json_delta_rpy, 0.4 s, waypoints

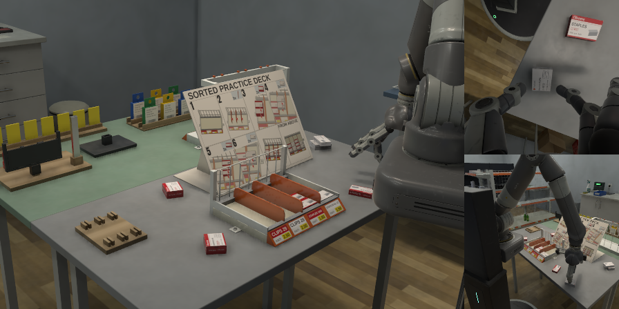R 181 -396 68, 3 0 -100, 99 10 3, 57, tips 0 -41 176, 30 125 157, 0 39 178, -30 125 157. Base. Camera 20 1178 680, 37 -85 -37, -91 -41 3

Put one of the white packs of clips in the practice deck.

{"arm": {"position": {"x": 0.4, "y": 1.3, "z": -18.8}, "index": {"index_x": 0.0, "index_y": 0.1, "index_z": -0.1}, "middle": {"middle_x": 0.0, "middle_y": 0.1, "middle_z": -0.1}, "ring": {"ring_x": 0.0, "ring_y": 0.0, "ring_z": 0.7}}}
